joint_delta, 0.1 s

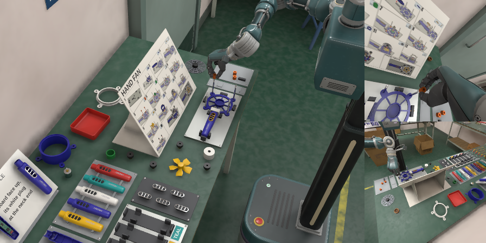R joints 71 41 -97 123 30 -92 107, 469 -84 870, 2 1 -100, 94 -35 1, 7, tips 15 34 124, 25 56 126, 6 57 125, -10 41 59, -21 40 53. Torso joints 707. Base. Camera 194 1232 1963, 20 -67 -72, -94 -34 5

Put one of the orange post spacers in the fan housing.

R491504494502478508510493t501507498i499495498m500498499r500500500l500500500 B500500500
